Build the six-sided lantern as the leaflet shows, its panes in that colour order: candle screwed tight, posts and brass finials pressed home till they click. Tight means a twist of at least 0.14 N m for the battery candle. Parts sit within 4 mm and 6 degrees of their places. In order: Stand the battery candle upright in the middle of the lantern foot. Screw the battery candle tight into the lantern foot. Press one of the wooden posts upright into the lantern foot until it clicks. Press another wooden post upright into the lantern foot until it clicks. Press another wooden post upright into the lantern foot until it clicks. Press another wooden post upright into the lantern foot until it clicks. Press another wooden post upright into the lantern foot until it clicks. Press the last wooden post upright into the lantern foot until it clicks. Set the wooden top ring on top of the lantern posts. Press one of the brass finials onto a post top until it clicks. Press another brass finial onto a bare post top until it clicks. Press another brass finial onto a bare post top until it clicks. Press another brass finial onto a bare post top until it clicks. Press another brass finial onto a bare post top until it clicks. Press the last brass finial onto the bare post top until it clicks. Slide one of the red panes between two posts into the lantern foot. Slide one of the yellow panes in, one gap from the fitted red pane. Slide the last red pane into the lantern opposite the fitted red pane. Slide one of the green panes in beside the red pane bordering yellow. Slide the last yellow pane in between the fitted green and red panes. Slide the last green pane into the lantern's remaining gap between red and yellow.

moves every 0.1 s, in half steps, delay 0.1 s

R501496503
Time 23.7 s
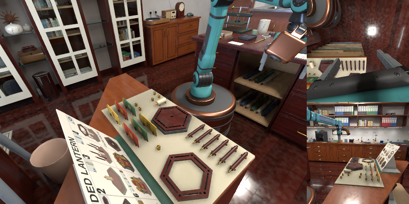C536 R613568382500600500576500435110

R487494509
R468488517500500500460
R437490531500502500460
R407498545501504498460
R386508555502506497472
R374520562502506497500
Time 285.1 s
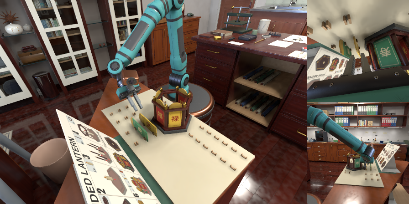C536 R478616397547564439579500561018

hold
R502498501
hold
hold
R502498501
hold
R502498501
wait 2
R502518501
R502538501
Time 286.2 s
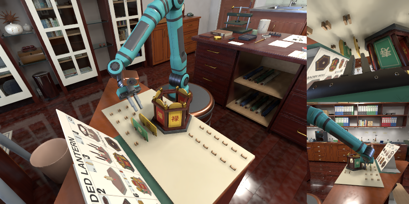C536 R478616397547564439579500561018

R503554499
R502556501
R502546501
R501536503
R502524501
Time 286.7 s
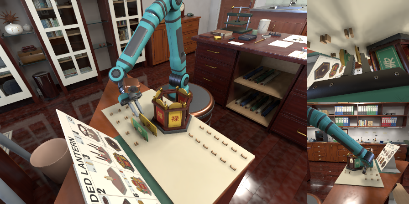C536 R478626397547564439579500561018

R502518501499500502500
R502510501
hold
hold
R501498503500500500482
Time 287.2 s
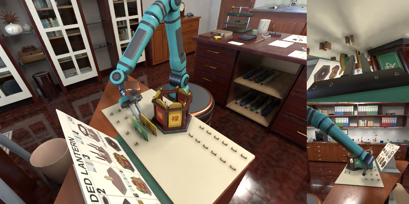C536 R478629397546564439579500561018

hold
hold
hold
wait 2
R502478501
R502454501
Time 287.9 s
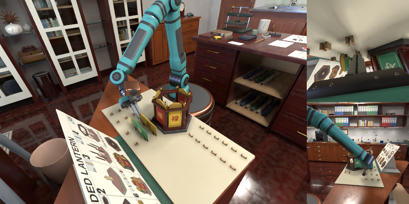C536 R478629397546564439579500561003

R502420501
R502396501
R503376502
R505362503
R509354504500498500500
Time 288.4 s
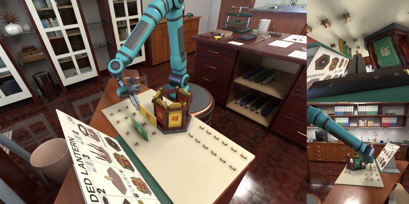C536 R478613397546565439579500561003

R513352506503496502500
R513362509512490510500
R516374513520482517500
R515388514527476525500
R516398515529474528500
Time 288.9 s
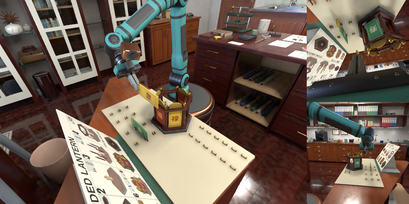C536 R481586399546571447576500565003

R515406517528472530500
R515408517528472530500
R517410518527472532500
R520410517526472533500
R521410519525472535500
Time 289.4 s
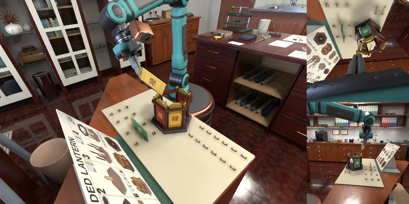C536 R483570401538587468563501577003

R524408518525472535500
R526410519522472536500
R527410520521472537500
R532412521520472539500
R535414523518472538500
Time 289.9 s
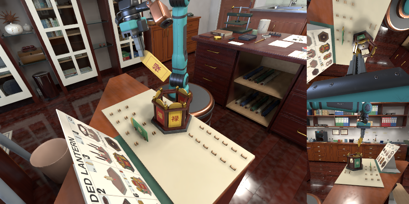C536 R488551405517598490545501589003

R541418522517472540500
R544422524516472539500
R553428525513474539500
R561438527512472541500
R569458530509472541500
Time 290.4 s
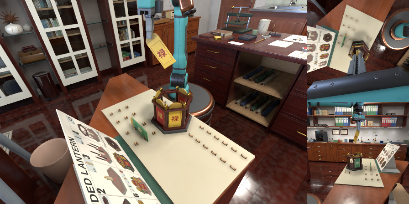C536 R495537408494600502529500596003

R573482531509472541500
R568512527506472542500
R560536525504472541500
R547560519504472541500
R533572514502472542500
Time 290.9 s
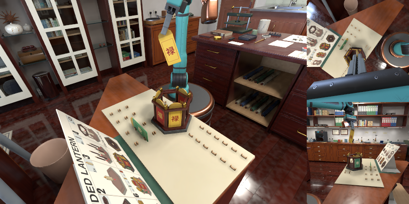C536 R510536414462592503509500600003

R522584510500472540500
R515588507498474539500
R508592505498478532500
R505590503498484522500
R503574502
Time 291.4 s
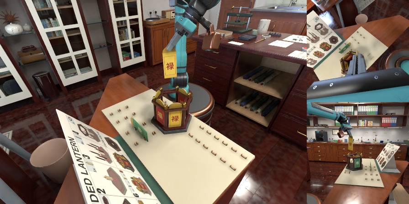C536 R514553415439579495492500600003

R501554503
R501530503499498502500
hold
hold
hold
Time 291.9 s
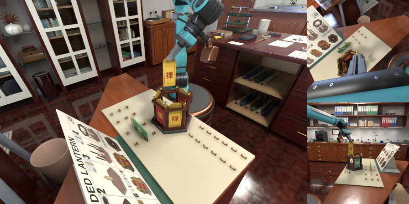C536 R514562415436577493489500599003

R501498503
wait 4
R498496503
hold
hold
R500500504
R501504503
R501514503501500503500
